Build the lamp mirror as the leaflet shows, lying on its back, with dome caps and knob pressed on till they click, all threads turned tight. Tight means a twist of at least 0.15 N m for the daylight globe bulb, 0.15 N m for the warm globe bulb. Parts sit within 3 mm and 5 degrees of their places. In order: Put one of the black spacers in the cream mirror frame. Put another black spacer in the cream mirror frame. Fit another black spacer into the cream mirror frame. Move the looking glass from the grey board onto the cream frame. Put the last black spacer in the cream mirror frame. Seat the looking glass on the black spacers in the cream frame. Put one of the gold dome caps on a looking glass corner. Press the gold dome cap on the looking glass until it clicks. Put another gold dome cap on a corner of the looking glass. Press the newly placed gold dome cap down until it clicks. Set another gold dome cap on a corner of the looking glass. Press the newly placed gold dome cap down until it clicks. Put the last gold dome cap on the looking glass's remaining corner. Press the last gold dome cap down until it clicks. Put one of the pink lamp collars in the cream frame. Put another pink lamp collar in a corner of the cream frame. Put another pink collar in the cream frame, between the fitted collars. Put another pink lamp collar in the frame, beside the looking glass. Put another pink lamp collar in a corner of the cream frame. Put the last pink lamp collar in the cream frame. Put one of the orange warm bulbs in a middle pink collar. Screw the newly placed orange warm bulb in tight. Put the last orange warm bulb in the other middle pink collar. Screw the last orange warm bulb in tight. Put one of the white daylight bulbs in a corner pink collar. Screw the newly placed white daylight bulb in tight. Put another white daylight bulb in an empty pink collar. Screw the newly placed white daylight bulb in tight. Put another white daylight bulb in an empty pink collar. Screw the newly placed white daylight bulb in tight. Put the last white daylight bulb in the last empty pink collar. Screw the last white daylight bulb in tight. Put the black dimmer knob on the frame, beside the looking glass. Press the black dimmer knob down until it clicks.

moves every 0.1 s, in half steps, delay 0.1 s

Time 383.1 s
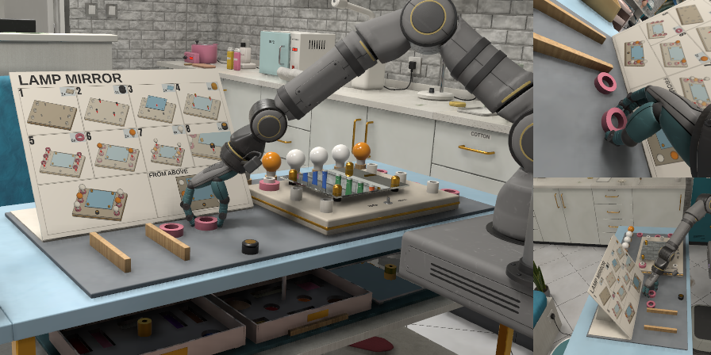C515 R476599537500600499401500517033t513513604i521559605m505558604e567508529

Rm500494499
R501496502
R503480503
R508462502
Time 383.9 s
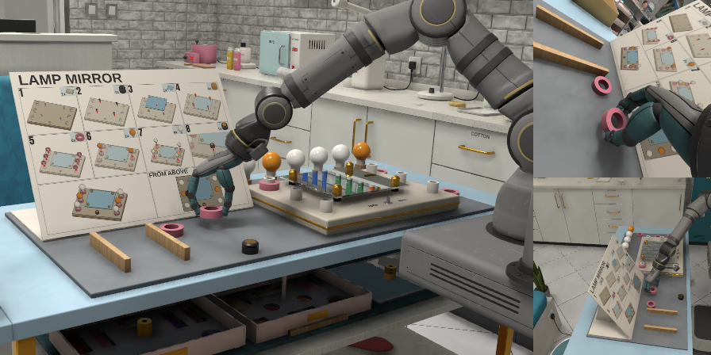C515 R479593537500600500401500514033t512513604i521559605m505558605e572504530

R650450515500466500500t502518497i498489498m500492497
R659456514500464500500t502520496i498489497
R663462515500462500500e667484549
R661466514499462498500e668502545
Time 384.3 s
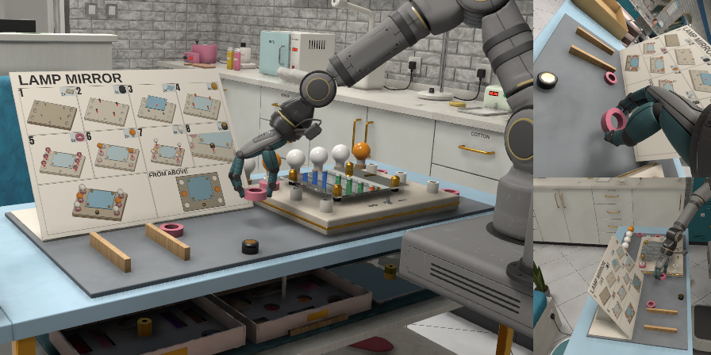C515 R500584539499600500400499498033t513513604i520558606m506557605e593496537

R646478514499466498500e658518538
R626490512498470499500e633526529
R588510507500478500500e587526522
R553524505
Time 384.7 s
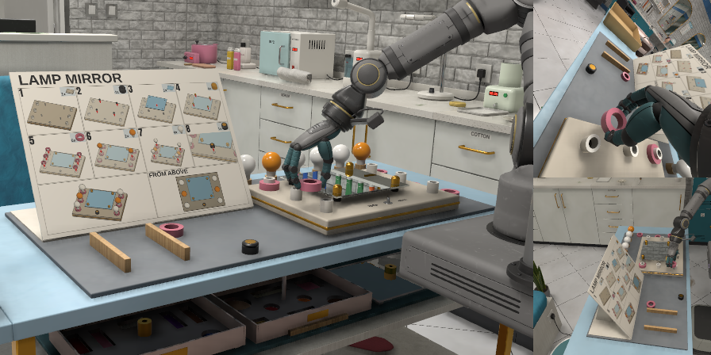C515 R524581541500600500402500479033t513513604i520558605m506557605e618496543

R524524503
Rt502514498i499492498m499495498
hold
R502500501
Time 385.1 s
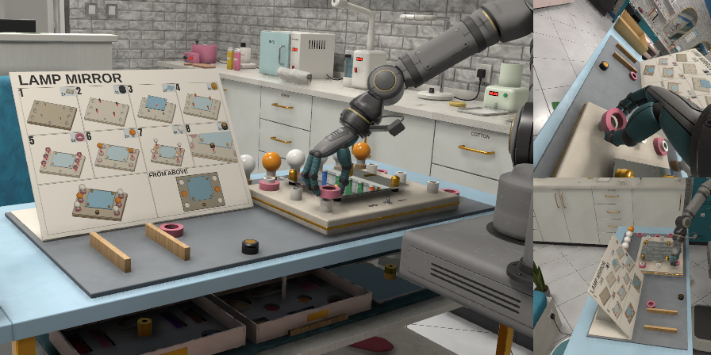C515 R531584542500600500403500474033t513513604i520558605m506557605e623499545

Rm500495498
hold
R498502501
R495504503498500499500
R495508503
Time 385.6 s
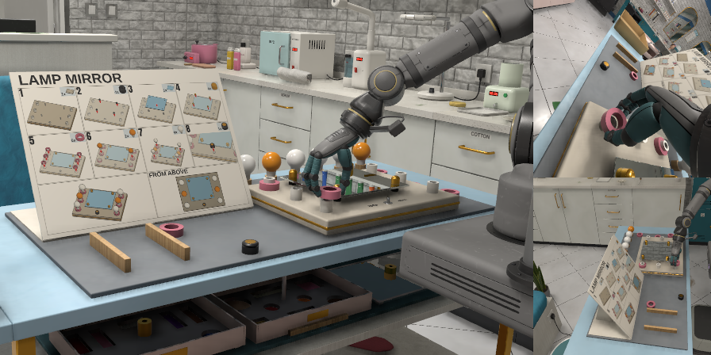C515 R531584542500600500403500474033t513513604i520558605m505557605e623499545

R497510503
R499512502
R500514500
R500516500
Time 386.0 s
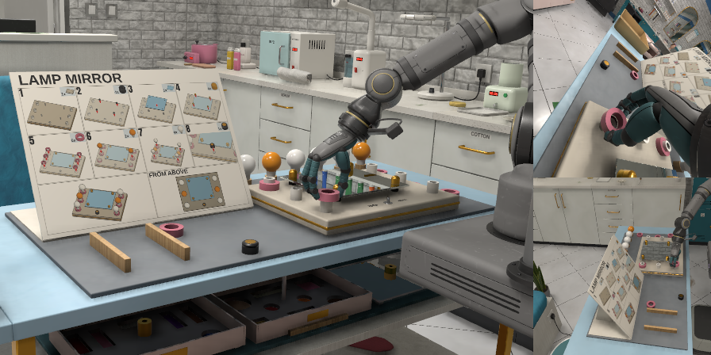C515 R530585542500600499404500474033t513513604i520558605m505557605e622500546

R500516500
R500516500t500514498
R500514500
R499514502
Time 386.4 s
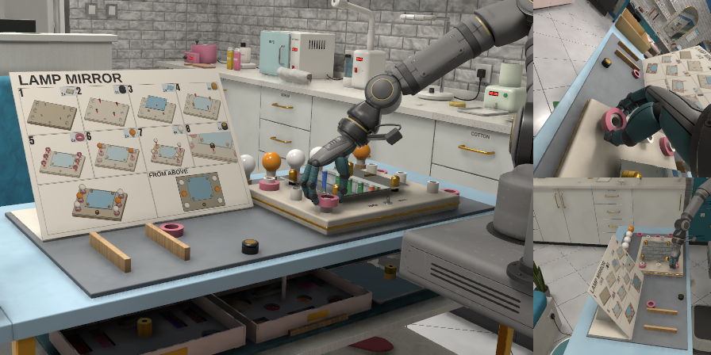C515 R530588542500600499403500474033t513513604i520558605m505557605e621500547

R501514502
R501512502
R500508500
hold
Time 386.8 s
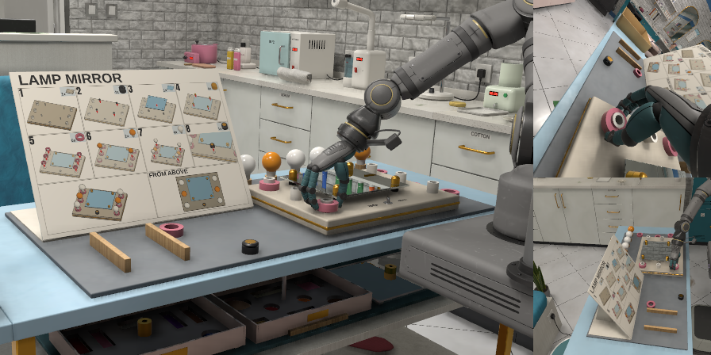C515 R530590542500600499404500474033t512513604i520558605m505558605e620501548

hold
hold
R501498502t501511499i499493499m500496499
Rt500504500i500498500m500499500
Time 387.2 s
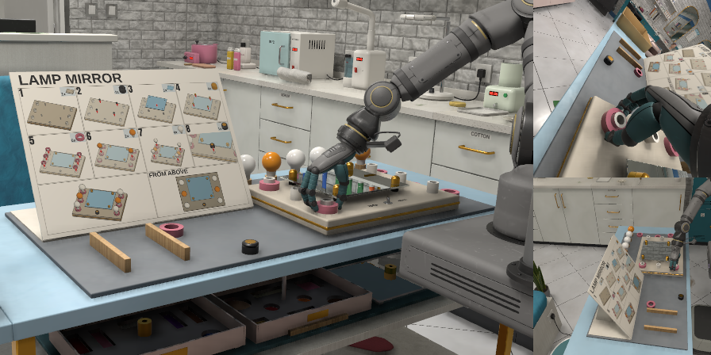C515 R530591542500600499403500474033t512513604i520558605m505558605e620501548

R501496502t500499500i500501500m500501500
R500496500t500499500i500501500m500501500
R500494500t500498500i500502500m500502500
R500490500t500498500i500502500m500503500
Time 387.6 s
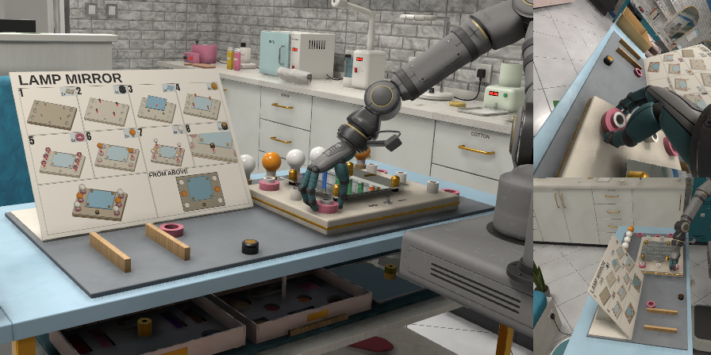C515 R530591542500600499404500474037t512510605i520560606m505559605e620501548

R501478502t500495500i500507500m500507500
R498464501t500491500i500513500m500513500
R482452497500504500500t500491500i500514500m500514500
R461448491500512500500t501495500
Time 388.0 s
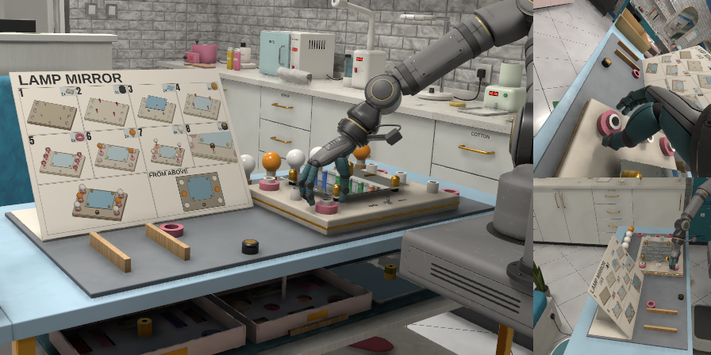C515 R530587542500600499403500474052t512504605i521569606m505569605e621500547

R422458481501522498500t501499500
R387470473501534498500m500502500
R360484465500540500500e363470441
R349490462501544502500e357486439
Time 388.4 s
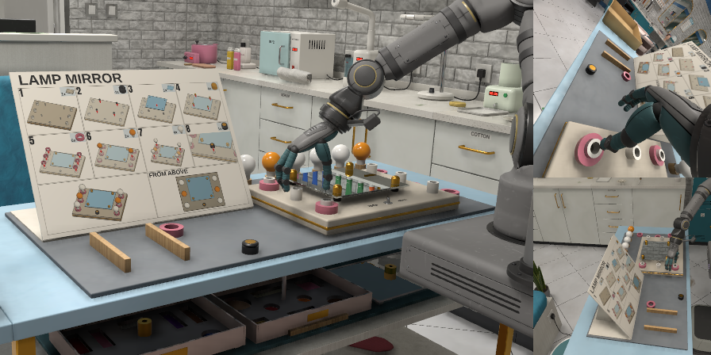C515 R518581539502600499401502486062t513501605i521576606m505576605e613495541

R347494461501544502500e361502440
R349494462501544502500e367514436
R348498463501546502500e367528434
R344500462503548503500e369546436
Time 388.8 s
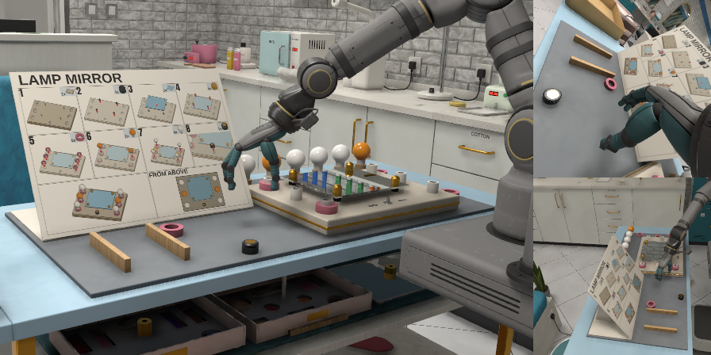C515 R494580533502600498401502510062t513502605i520576606m505576605e591494532

R346512463503546503500e369564441
R356526464503544503500
R385540472503536503500
R422550481503524503500
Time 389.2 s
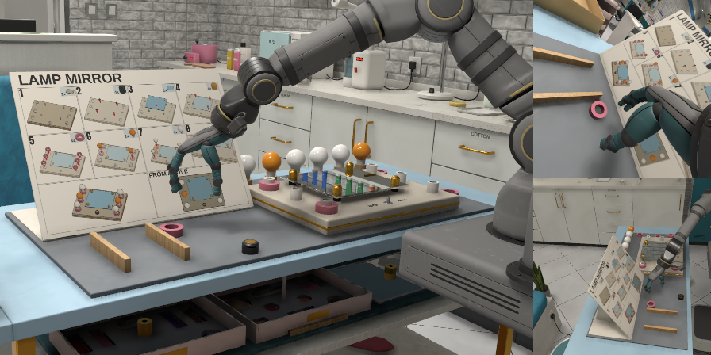C515 R470582527501600498406502534062t513502605i521576606m505576605e570503524

R459544492501514502500
R484530499
hold
hold
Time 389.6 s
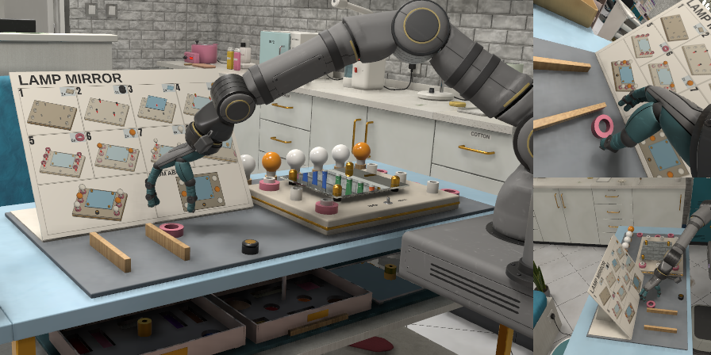C515 R462588525500600499409501542062t513502605i521576606m505576605e560512519

hold
hold
R501522502502500501500t500502500i499499500m500497500
R501544502502500499500t500504500i499497500m500495500
R501560502m500495500
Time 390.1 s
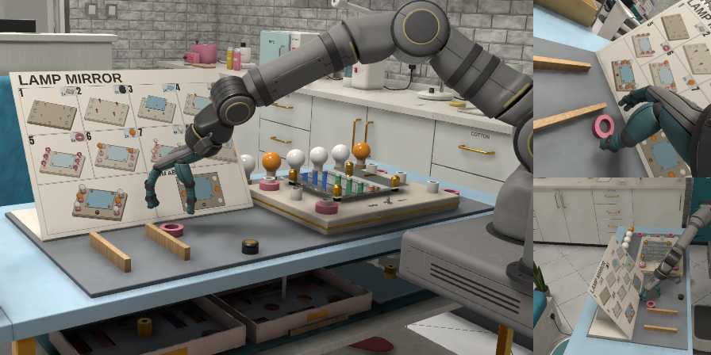C515 R462589525500600499409500542062t513502605i520576606m505576605e560512519

R500558500t500504500i500497500m500495500
R502542501t500504500i500497500m500495500
Ri500497500m500495500
Rt499504500i500497500m500495500
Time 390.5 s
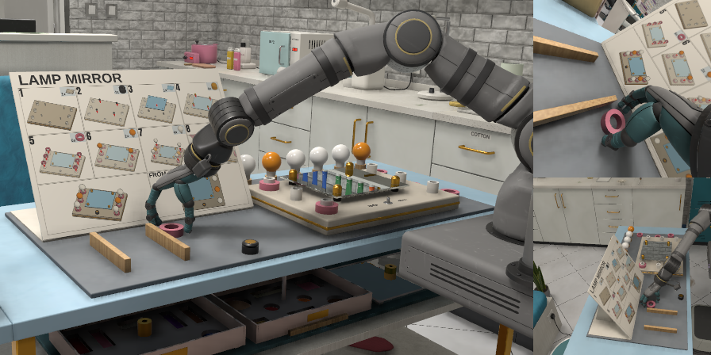C515 R462598525501600500409500542052t513506605i520572606m505569605e557516518

Rt499504500i500497500m500495500
Ri500497500m500495500
Rt500504500i500497500m500495500
Rt500504500i500496500m500495500
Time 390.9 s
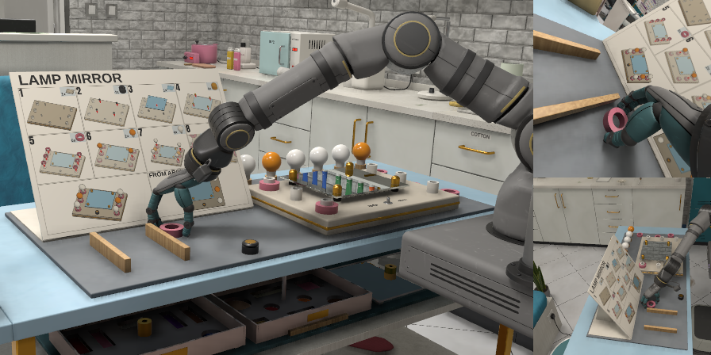C515 R462599525501600500409500542044t512511605i520570606m505563605e557516517

Rt500504500m500495500
Rt500499500i500495500m501500500
Ri500495500
Ri500494500
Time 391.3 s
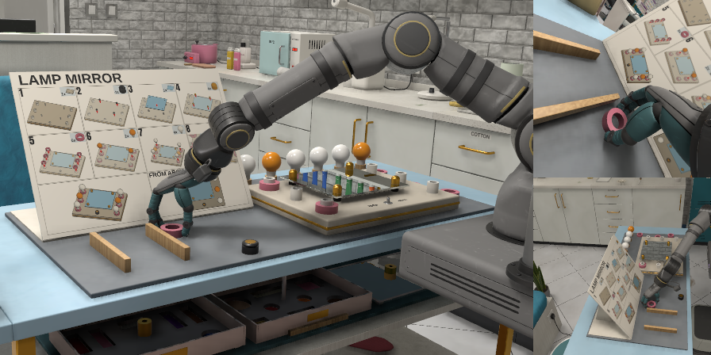C515 R462599525500600500409500542039t513512605i520566606m505561606e557516517

Ri500494500
Ri500493500
Ri500493500
Rt500503499i500497499m499499499
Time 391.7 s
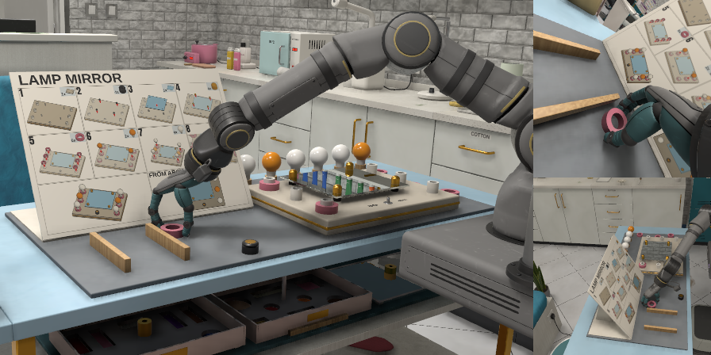C515 R462599525500600500409500542038t512510605i520560606m506561605e557516517

Rt501511499i500495499m499495499
Rt501518497i499493497m499492498
Rt502521496i499490497m500491497
Ri499489497
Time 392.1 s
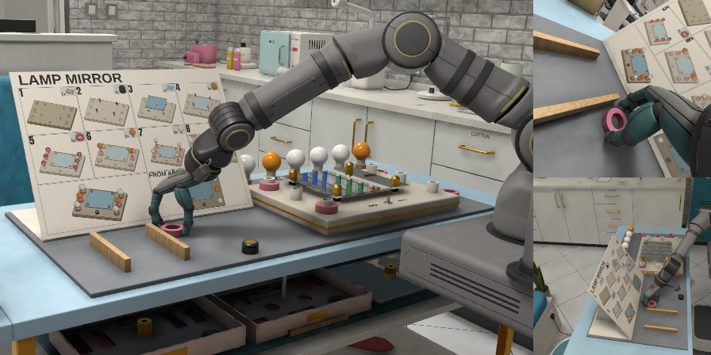C515 R462599525500600500409500542034t512512604i520559606m505559605e557516517

Rt502517497m500493498
R501496502t501514498i498490498m500495499
R501482502
R505464506
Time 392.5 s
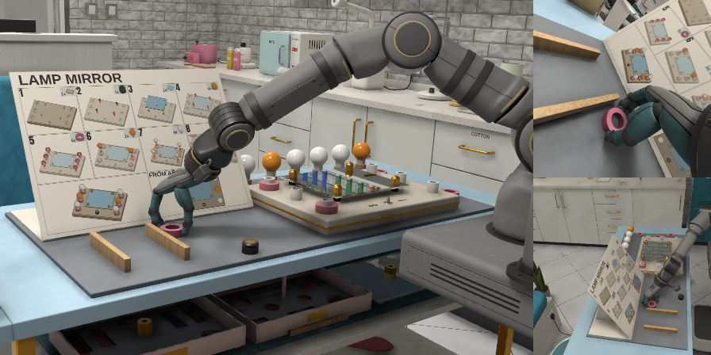C515 R462599525501600500409500542033t512513604i521559606m505558605e557516517

R523448515t502515498m500494498
R547442531500502500500
R579444550500504500500
R605448567t502516497
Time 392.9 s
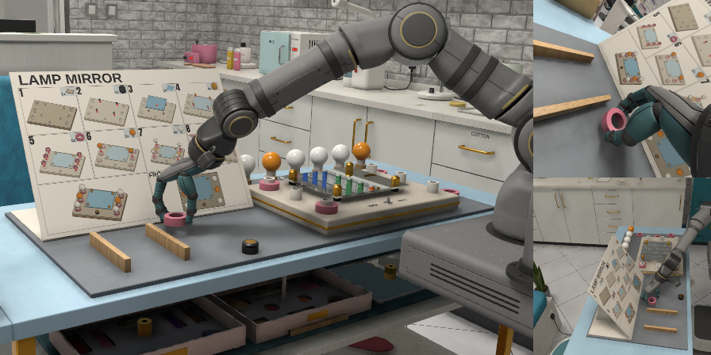C515 R465593527500600500409500542033t513513604i520558606m505558605e560512519

R623456578500506500500t502518497i499489497m500493498
R634462583500506500500t502520496i499488497m500492498
R638466584500506500500t502521496
R639468587501506498500
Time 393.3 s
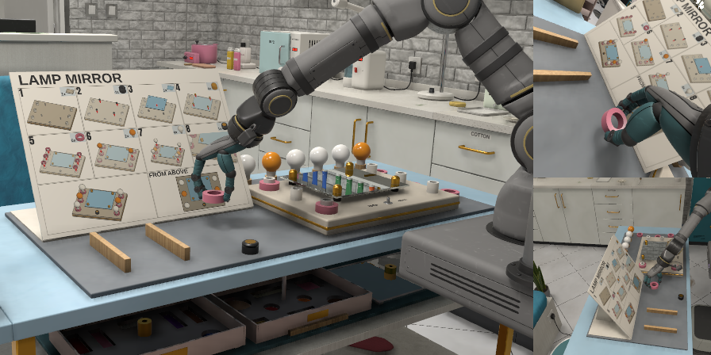C515 R482586538499600501410499544033t513513604i520558606m505558605e574499521

R639470587499506498500
R635476586499506498500
R622488576501506498500
R602500564501506498500
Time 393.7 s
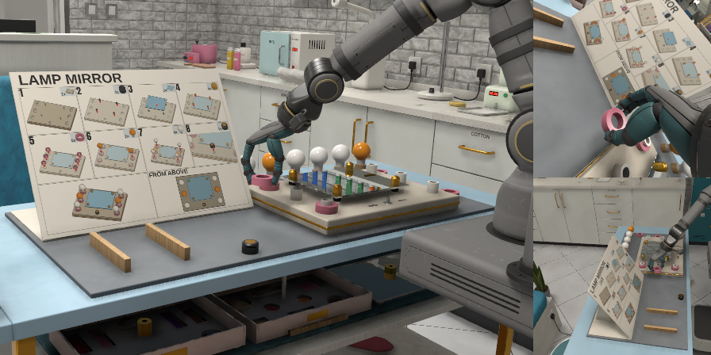C515 R504581551500600500412499547033t513513605i521558606m506558605e590490521

R570518544
R544528528t502518496i498489497m499493497
R519526514t502515498i498491498m500495498
hold
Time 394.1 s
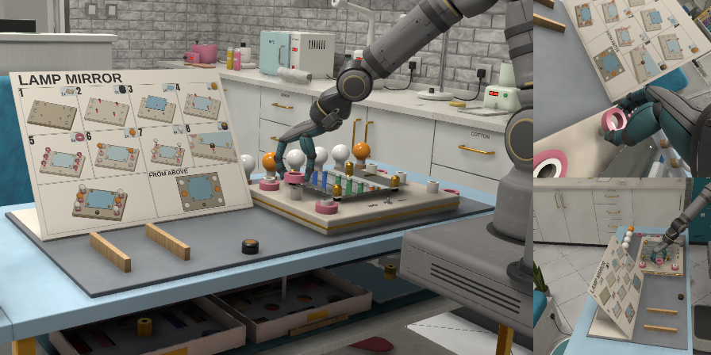C515 R517582559500600501413500549033t513513605i521558606m505558605e597488521

hold
hold
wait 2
R501500504
R500504508498500501500
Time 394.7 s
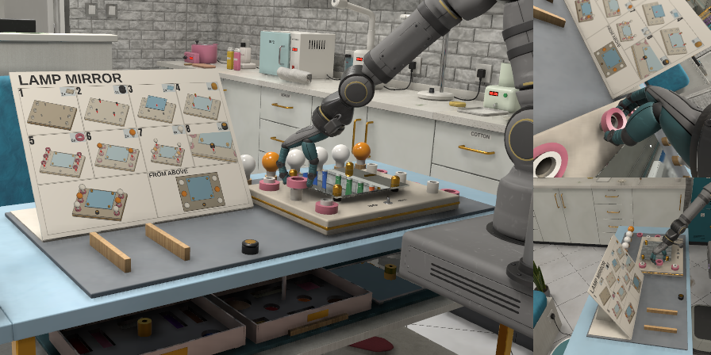C515 R518584560500600501413500550033t513513605i520559606m506558605e597488522

R500508508
R500512506
R499512502
R500514500
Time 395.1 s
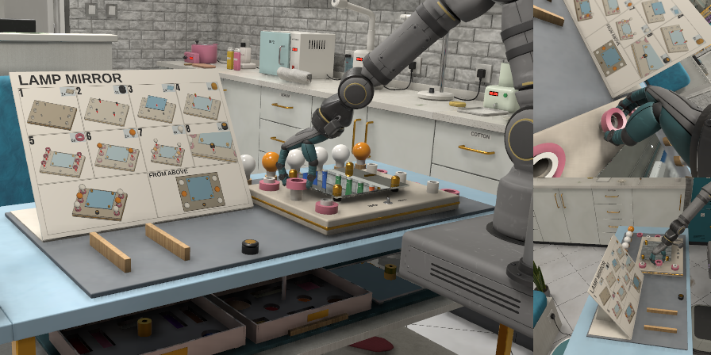C515 R518586561500600500413500550033t513513605i520559606m506558605e596489524

R500514500
R502516501
R501516502
R501516502t500515497
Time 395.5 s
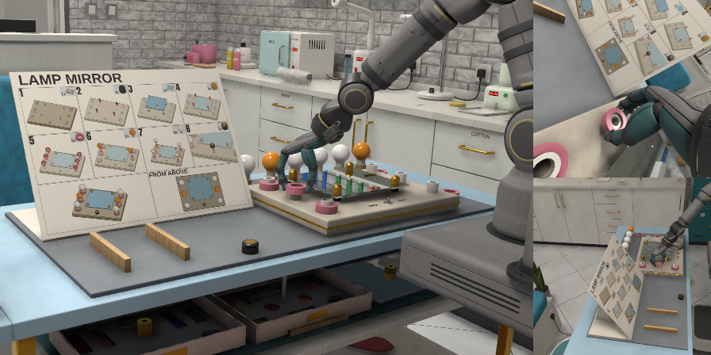C515 R518588561500600500413500549033t513513605i520559606m506558605e595489524

R501514502
R502514501
hold
hold
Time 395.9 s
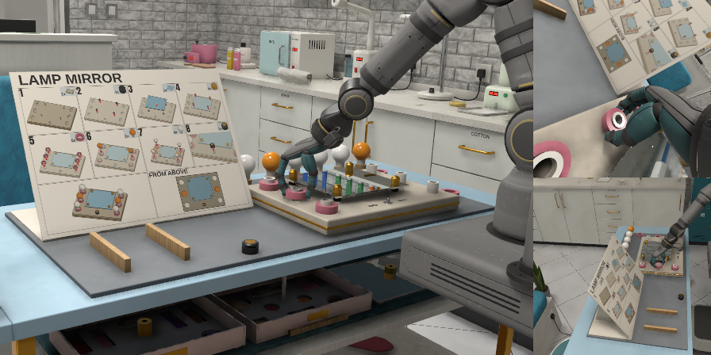C515 R518590561500600500413500549033t512513604i520559606m506558605e593490524

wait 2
Rt501511499i499493499m500495499
R499498502t500504500i500498500m500498500
R499496502t500499500i500501500m500501500
Rt500499500m500501500
